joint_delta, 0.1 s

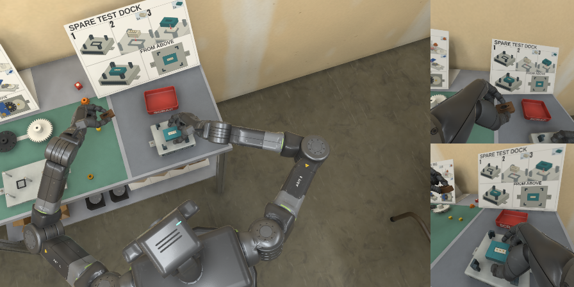R joints 79 53 -76 117 -124 46 -93, 513 -74 47, 0 67 -75, 100 -1 -1, 36, tips 15 12 124, 15 83 125, 7 43 70, -10 40 61, -22 40 56. L joints 68 36 -33 105 56 -78 73, 591 122 178, 16 -69 -71, -98 -21 -1, 9, tips 16 -31 124, 16 -64 125, 6 -45 63, -10 -43 56, -22 -42 51. Torso joints 212. Base. Camera 0 -53 1304, 32 -11 -94, -33 -94 0

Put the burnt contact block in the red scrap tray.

R512500505502514510497498t500501500i500497500m500500503r500501502l500500502 L502483488491487505501491t502482494i502517494m500500500r500500500l501501500 B500500500
